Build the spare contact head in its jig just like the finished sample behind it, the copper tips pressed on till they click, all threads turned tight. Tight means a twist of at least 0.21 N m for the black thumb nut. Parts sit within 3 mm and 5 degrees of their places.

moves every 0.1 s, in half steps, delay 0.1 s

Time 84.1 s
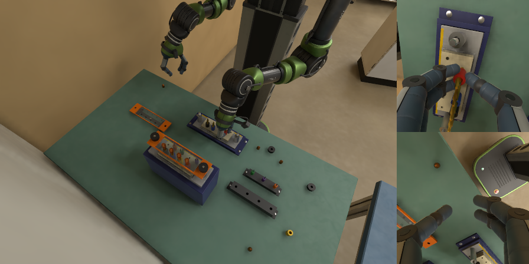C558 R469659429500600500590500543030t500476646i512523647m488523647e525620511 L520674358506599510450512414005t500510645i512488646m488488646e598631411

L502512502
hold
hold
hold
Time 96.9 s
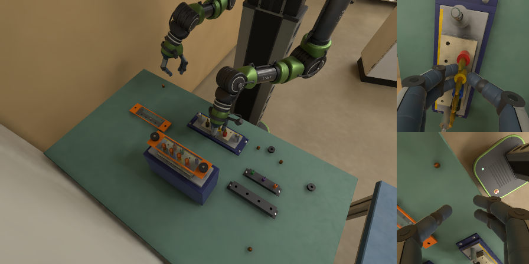C558 R469659429500600500590500543030t500476646i512523647m488523647e525620511 L515674361505600508449510414013t500515645i512486647m488484646e598631411

L514396485500494498500i500497500m500499500
L535406458500486498500
L556432430502480498500
L575468408502476496500
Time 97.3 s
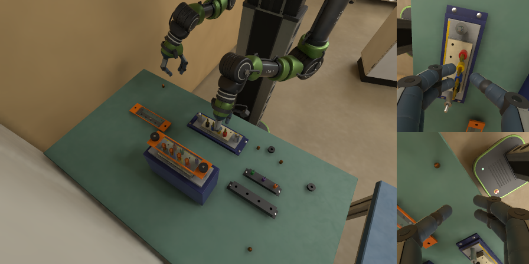C558 R469659429500600500590500543030t500476646i512523647m488523647e525620511 L518659357505600508454510412020t500519645i512482647m488482646e594631409

L582496397500474496500
L585514391500472496500
L587522391500472496500
L587528391498472496500
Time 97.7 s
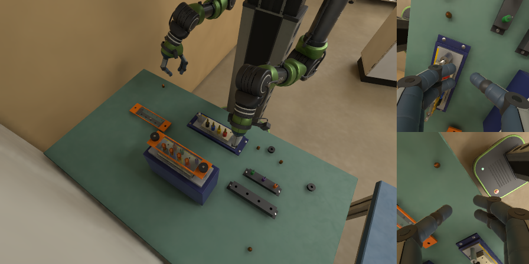C558 R469659429500600500590500543030t500476646i512523647m488523647e525620511 L531658340505599511467512406020t500519645i512482647m488482646e593631407

L587530391498472496500
L585536393498472496500
L582540399500472496500
L566546417498478496500
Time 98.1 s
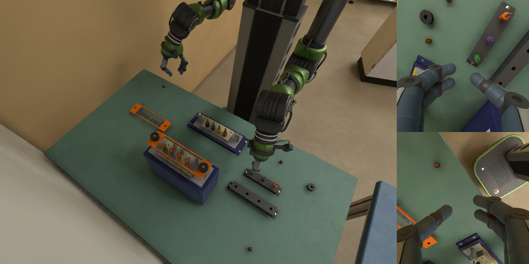C558 R469659429500600500590500543030t500476646i512523647m488523647e525620511 L545663322505599512483513402020t500519645i512482647m488482646e590631403

L549546441498484498500
L528534467
hold
hold
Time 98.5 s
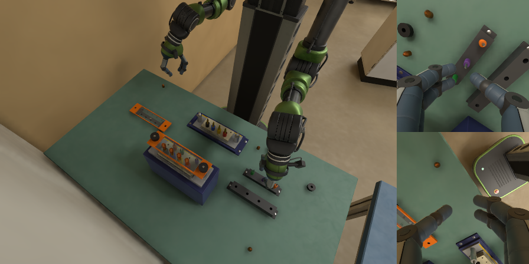C558 R469659429500600500590500543030t500476646i512523647m488523647e525620511 L553670312505599513492513401020t500519645i512482647m488482646e589631398

hold
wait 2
L500502502500498500500m500499500
L498506502t500497499i500503499m500502500
L498514502t500499500i500502500m500501500
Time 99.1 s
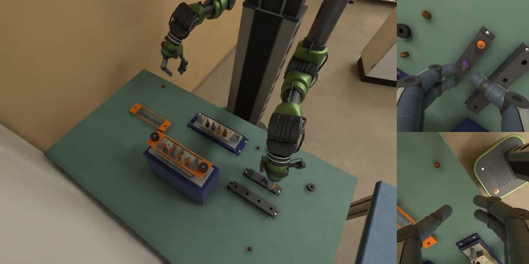C558 R469659429500600500590500543030t500476646i512523647m488523647e525620511 L553670312505599512492513401020t500519645i512482647m488482646e589631398

L498522502t500497499i500502499m500502500
L500532502t500494498i500504499m500504499
L500538502t500501500i500500501m500500501
L502538502i500499501
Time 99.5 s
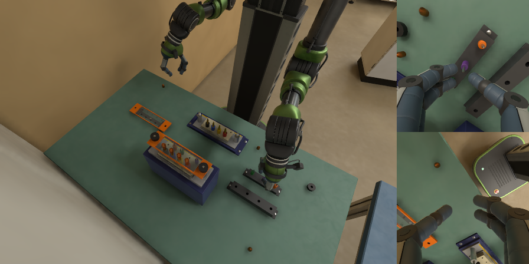C558 R469659429500600500590500543030t500476646i512523647m488523647e525620511 L552674312505599512493513401014t500515644i512485646m488484646e590631399

L502534502
L502522502
Lt500500501
hold
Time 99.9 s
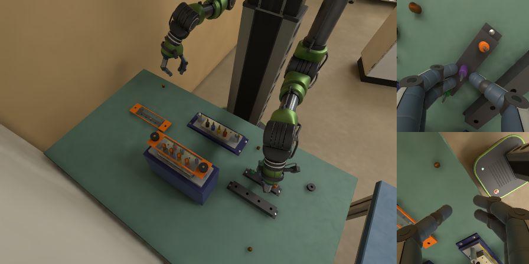C558 R469659429500600500590500543030t500476646i512523647m488523647e525620511 L553680312505599513493513401017t500518645i512484647m488483647e590631399

hold
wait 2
L500500500t500494500i500505500m500506500
hold
L500500500498502500500t500494500i500506500m500506500
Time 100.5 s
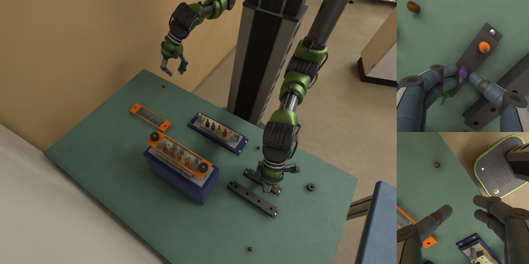C558 R469659429500600500590500543030t500476646i512523647m488523647e525620511 L553680312505599512493513401015t500516646i512485647m488484647e590631399

Lt500494500i500506500m500506500
Lt500499500i500501500m500506500
L502500502500500500500t500498499i500503499m500504499
Lt500495497i500505497m500502498
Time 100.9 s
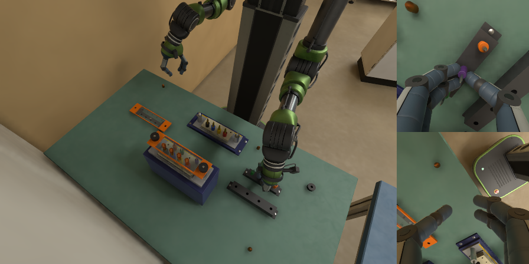C558 R469659429500600500590500543030t500476646i512523647m488523647e525620511 L552680312505599512492512401004t500511646i512488648m488492647e590631400

L502496500t500492497i500508497m500503498
L502476500t500490496i500509497m500504498
L500450502
L500426502t500493497i500511496
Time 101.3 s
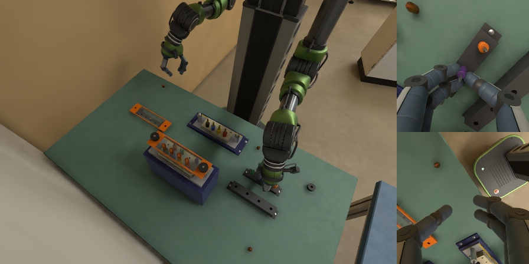C558 R469659429500600500590500543030t500476646i512523647m488523647e525620511 L553679312505599512492512401000t500509645i512488647m488496645e590631399

L497412508
L487416527
L474428553
L461446580
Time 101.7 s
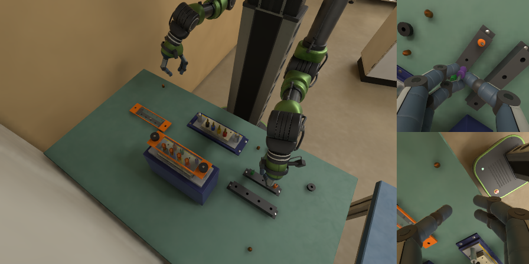C558 R469659429500600500590500543030t500476646i512523647m488523647e525620511 L551665314505599511492512401000t500508645i512487648m488497645e589631399

L450458601500502500500
L443468612
L442476616502504500500
L440480616
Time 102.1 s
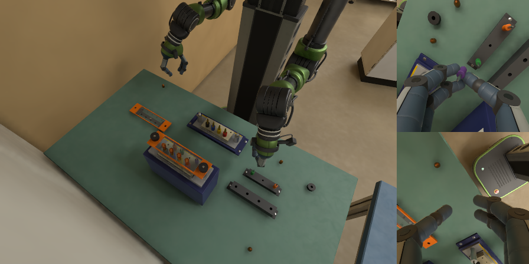C558 R469659429500600500590500543030t500476646i512523647m488523647e525620511 L543658330505599511492511401000t500508645i512487648m488497645e592631406

L440484616502502500500
L440494618502502500500
L443510614
L450540599502502500500
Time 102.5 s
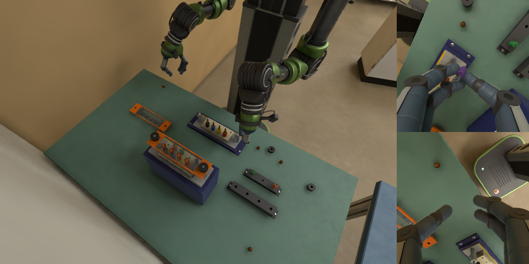C558 R469659429500600500590500543030t500476646i512523647m488523647e525620511 L534656347505599511490512401000t500508645i512487648m488497645e595631409

L461566578
L476578550t500494498i500512495
L489570525
L497548508
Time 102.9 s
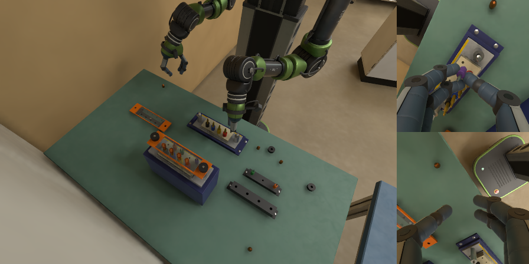C558 R469659429500600500590500543030t500476646i512523647m488523647e525620511 L527665361506599511489512401000t500508645i512487648m488497645e599631411

hold
hold
hold
hold
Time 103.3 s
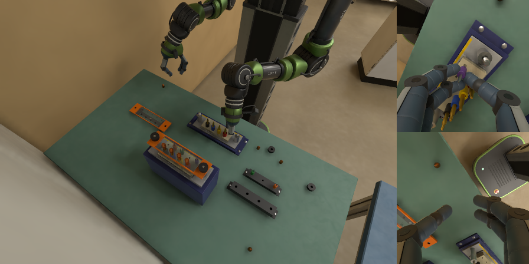C558 R469659429500600500590500543030t500476646i512523647m488523647e525620511 L527671362506599512489512401000t500509645i512488647m488497645e600631412

L500502500500500498500
L498506498502500496500
L498510498
L500512500
L502510500
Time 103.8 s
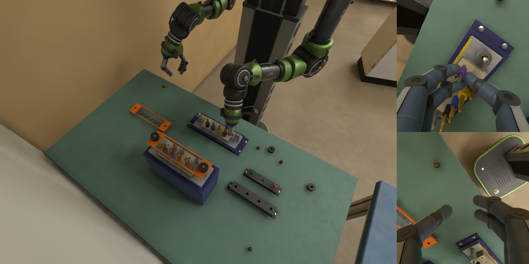C558 R469659429500600500590500543030t500476646i512523647m488523647e525620511 L526672362507599513490513401000t500509645i512488647m488497645e599631411

hold
hold
hold
L500504502
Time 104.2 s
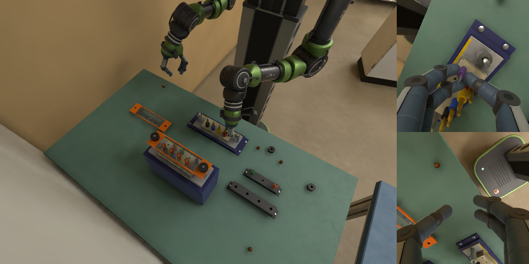C558 R469659429500600500590500543030t500476646i512523647m488523647e525620511 L527673362507599513490514402000t500509645i512488647m488497645e599631411

L500510502
L500514502
L502514500
L502510500
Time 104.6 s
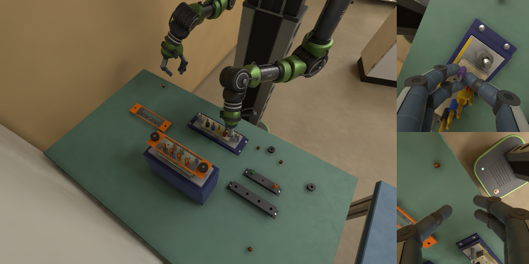C558 R469659429500600500590500543030t500476646i512523647m488523647e525620511 L526674362507599513490514401000t500509645i512488647m488497645e599631412

hold
hold
hold
L502500502t500495498i500509496
L502498504t500498499i500503499
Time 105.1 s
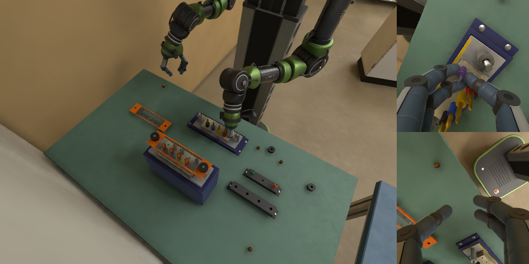C558 R469659429500600500590500543030t500476646i512523647m488523647e525620511 L526676362507599513490514401000t500509645i512488647m488497645e600631412

Lt500501500i500499500m500499500
L500494502t500502500i500498500m500497500
L502476502t500503500i500497500m500496500
L502454498t500504500i500496500m500495501
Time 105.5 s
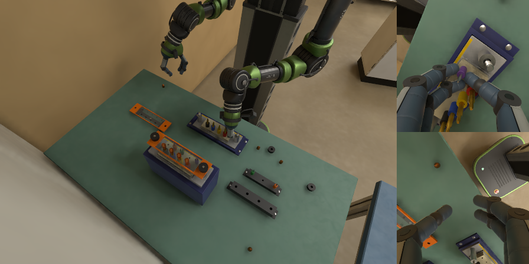C558 R469659429500600500590500543030t500476646i512523647m488523647e525620511 L527675362507599513490514401003t500511646i512486648m488496645e600631412

L508432485500502500500t500507500i500495499m500491501
L514424463t500505500i500499499m500491501
L528442433500502500500m500493501
L537466408500504500500m500496501
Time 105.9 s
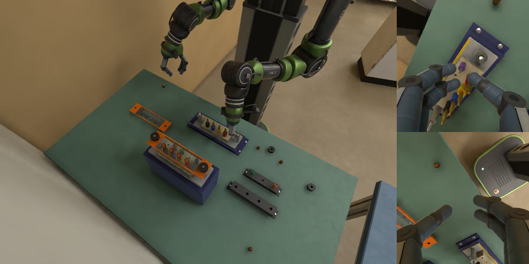C558 R469659429500600500590500543030t500476646i512523647m488523647e525620511 L527666360507599513489514402015t500517646i512482647m488488645e598631411

L545494390
L548512383498504502500m500498501
L550524383498504502500
L548532385496504502500m500499500
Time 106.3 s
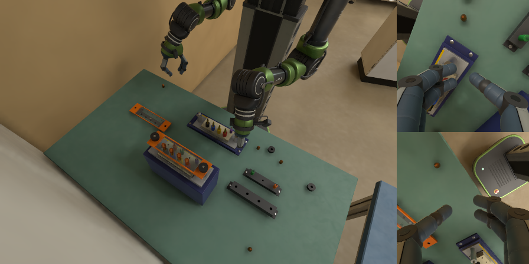C558 R469659429500600500590500543030t500476646i512523647m488523647e525620511 L534663343507599513487514402017t500518646i512483647m488484646e593631408

L545540390496504502500
L542548400
L531552427498504502500
L519552456
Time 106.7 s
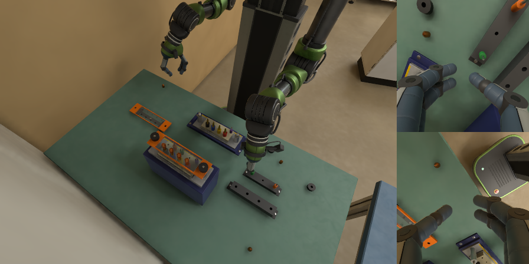C558 R469659429500600500590500543030t500476646i512523647m488523647e525620511 L541669325506599512485513402017t500518646i512483647m488484646e590631403

L508550481
L505544494498500500500
L502530500
hold
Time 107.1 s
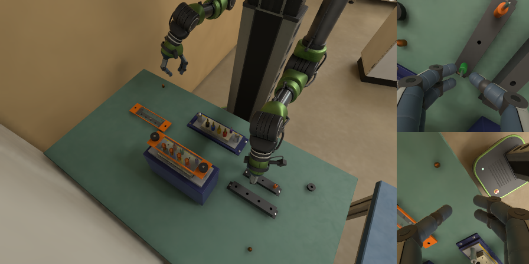C558 R469659429500600500590500543030t500476646i512523647m488523647e525620511 L543678319506599512483513402017t500518646i512483647m488484646e589631401

hold
hold
hold
Lt500495500i500504500m500504500
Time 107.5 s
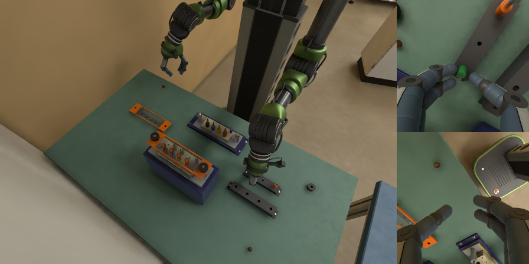C558 R469659429500600500590500543030t500476646i512523647m488523647e525620511 L543680319506599512484512402017t500518646i512483647m488484646e590631401

L502500504i500505500m500505500
Lt500494500i500505500
Lt500494500i500505500m500505500
Lt500494500i500505500m500505500
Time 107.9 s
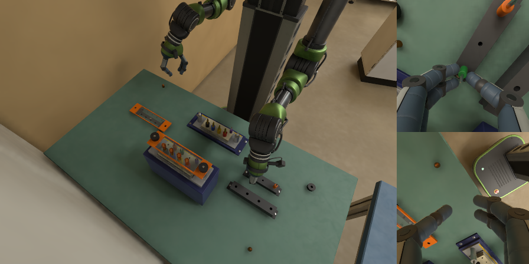C558 R469659429500600500590500543030t500476646i512523647m488523647e525620511 L543680319506599512484512402008t500512646i512487647m488488646e590631401

Lt500500499i500501499m500505500
Lt500501499m500505500
L502496500t500496499i500504499m500501500
L502474500t500492498i500506499m500502499
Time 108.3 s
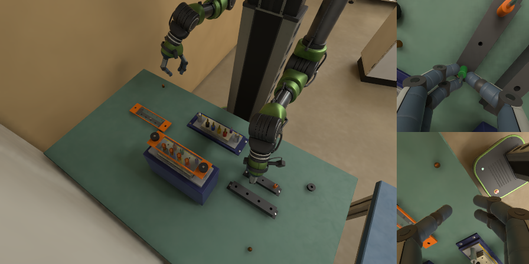C558 R469659429500600500590500543030t500476646i512523647m488523647e525620511 L543680319506599512484512402004t500512646i512487647m488493647e590631401

L500448502t500489497i500508498m500503498
L500424504t500490495i500510496m500504497
L495412511t500491496i500512495
L482418536500504500500t500492497m500502499
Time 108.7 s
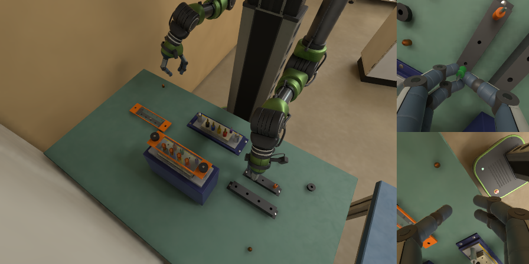C558 R469659429500600500590500543030t500476646i512523647m488523647e525620511 L543672319506599511484512402000t500507645i512486648m488496644e589631401

L464430566500508500500t500493497i500512496
L449446595500512500500
L441456612500514500500
L436466619502514500500
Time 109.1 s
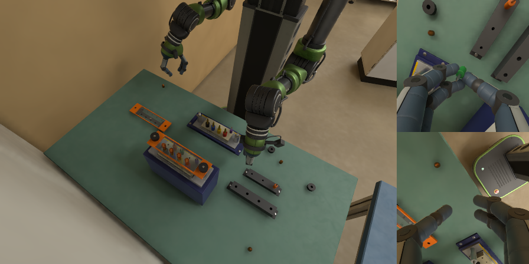C558 R469659429500600500590500543030t500476646i512523647m488523647e525620511 L537661330507599510479512403000t500507645i512486648m488497644e590631403

L436470621502514500500
L436474621502516500500
L434478621502516500500
L434492621502516500500t500493497i500513495
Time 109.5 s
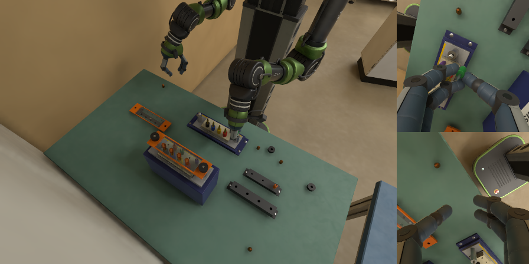C558 R469659429500600500590500543030t500476646i512523647m488523647e525620511 L525655352508599510470511405000t500507645i512486648m488497644e592631407

L436510617502514500500
L451544595502512500500
L466572565
L482584536
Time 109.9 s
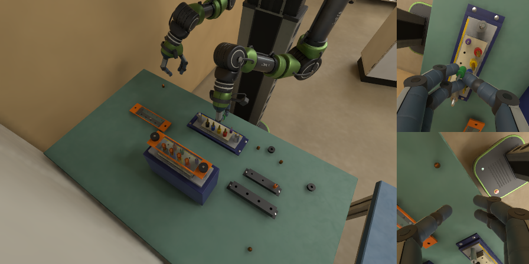C558 R469659429500600500590500543030t500476646i512523647m488523647e525620511 L517658367509599509464512408000t500507645i512487648m488497644e593631408

L492578515502502502500
L499552506
L502528502
hold
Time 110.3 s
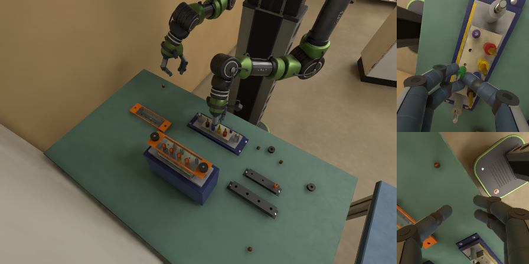C558 R469659429500600500590500543030t500476646i512523647m488523647e525620511 L515670370509599510462512408000t500507645i512487648m488497644e596631410

hold
hold
hold
L498500498505500493500
L494502495508500485500
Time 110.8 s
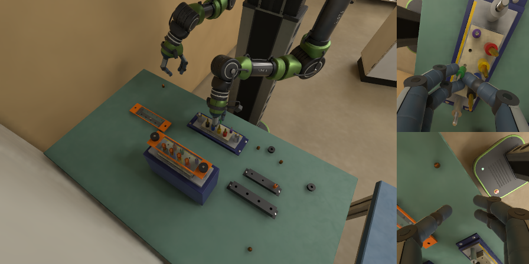C558 R469659429500600500590500543030t500476646i512523647m488523647e525620511 L515671370508599510462513408000t500507645i512487648m488497644e596631410

L494504495508500485500
L496506498
L500508500
L502510502
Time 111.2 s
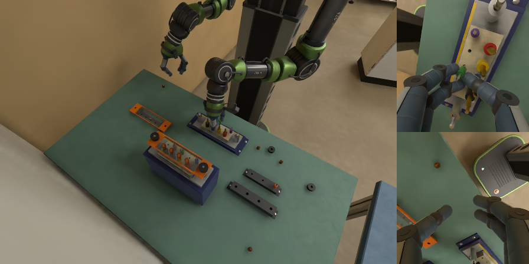C558 R469659429500600500590500543030t500476646i512523647m488523647e525620511 L514672370516598514463519409000t500507645i512487648m488497644e591631408

hold
Lt500494498
L502502500
hold
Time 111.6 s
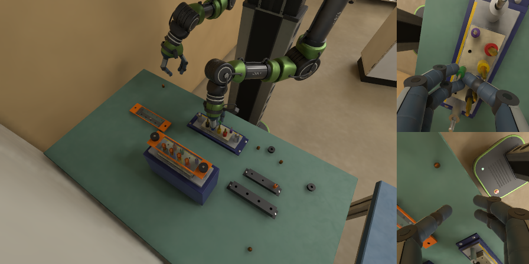C558 R469659429500600500590500543030t500476646i512523647m488523647e525620511 L514673370516598514464519409000t500508645i512487648m488497644e591631408

hold
hold
L502504500
L502510500
L502514500
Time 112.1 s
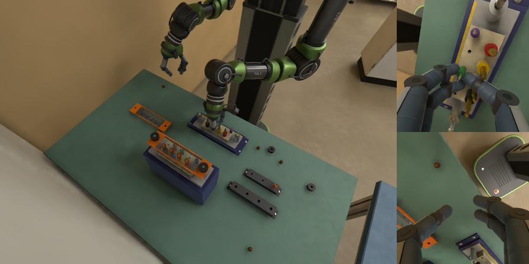C558 R469659429500600500590500543030t500476646i512523647m488523647e525620511 L514673370516598514463519409000t500508646i512487648m488497644e591631408

L502514502
L502510502
hold
hold
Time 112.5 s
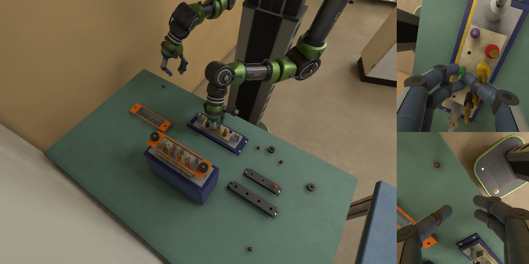C558 R469659429500600500590500543030t500476646i512523647m488523647e525620511 L515675370516598514464519409000t500508646i512487648m488497644e592631408

L500502500
hold
hold
L500500502t500497499i500507498
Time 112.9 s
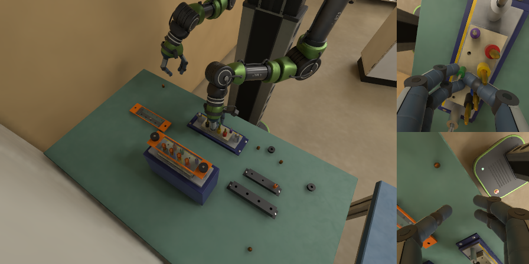C558 R469659429500600500590500543030t500476646i512523647m488523647e525620511 L515676370516598514464519409000t500508646i512487648m488497644e592631408

Lt500501500i500501500m500501500
Lt500502500i500499500m500498500
L502496502t500503500i500498499m500497500
L502474502t500504500i500497499m500495500
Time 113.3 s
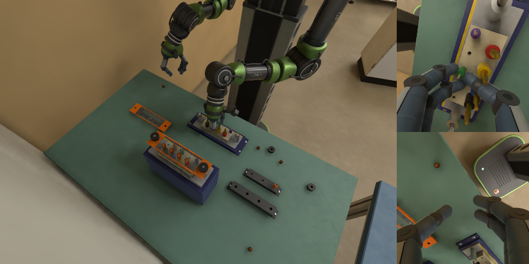C558 R469659429500600500590500543030t500476646i512523647m488523647e525620511 L515676370516598514464519409001t500509646i512485649m488497644e592631408

L502448502t500509500i500494499m500491501
L502420500i500496499m500491502
L507408493t500505500i500500499m500492502
L524420469500494500500t500501500
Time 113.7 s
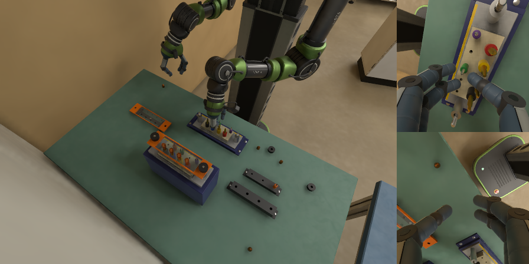C558 R469659429500600500590500543030t500476646i512523647m488523647e525620511 L515667370515598514463518409016t500517646i512481647m488488645e590631407

L545444441500488502500i500502500m500497501
L566474415498484502500
L580496399498482502500i500501500
L585510393498482502500
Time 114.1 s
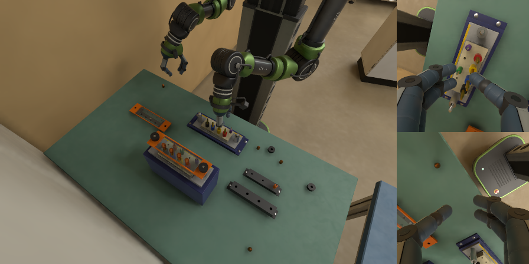C558 R469659429500600500590500543030t500476646i512523647m488523647e525620511 L520658362514598514468518407017t500518646i512483647m488484647e590631407

L585518391496480504500
L585522391496480504500
L585524389496480504500
L585524389496480502500
